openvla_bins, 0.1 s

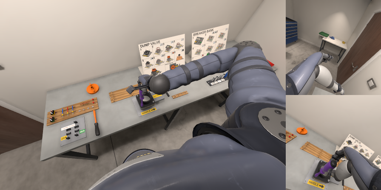R -3 -28 596, -9 49 87, -29 -85 45, 20, tips 15 29 124, 23 65 125, 6 63 125, -11 43 56, -22 42 51. L -506 -1 181, -65 -15 74, 63 -65 42, 96, tips 15 12 123, 21 -106 124, 4 -106 125, -13 -107 122, -28 -104 102. Base. Head -22 57. Camera 1615, 0 -54 -84

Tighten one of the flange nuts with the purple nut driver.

128 129 128 128 148 159 15 128 128 128 128 128 128 128 128 128 128 128 128 128 128 128 128 128 128 128 128 128 255 128 128 128 128 128 128 128 128 128 128 128 128 128 128 128 128 128 128 128 128
